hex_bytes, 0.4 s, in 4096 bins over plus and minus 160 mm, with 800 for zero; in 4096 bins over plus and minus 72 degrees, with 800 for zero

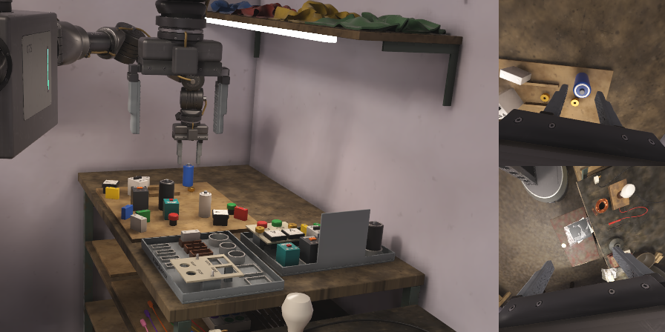R -92 180 911, 0 100 0, 95 0 30, 110. L -167 528 2076, 0 100 0, 95 0 30, 51. Camera 628, 2 25 97, 100 -7 0

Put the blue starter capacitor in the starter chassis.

8008008008008008000007FC80494D80080080088B
